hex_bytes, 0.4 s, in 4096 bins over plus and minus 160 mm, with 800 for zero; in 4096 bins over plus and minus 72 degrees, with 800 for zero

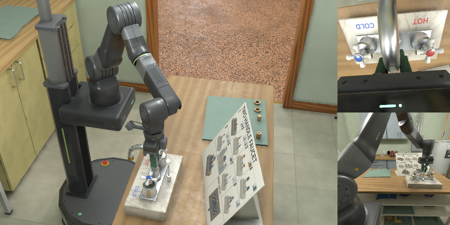R -56 1032 1062, 0 100 0, 23 0 97, 20. Base. Camera 1171, 0 61 79, 100 0 0

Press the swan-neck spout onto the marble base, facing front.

7EF7F073C800800800FF6800800800
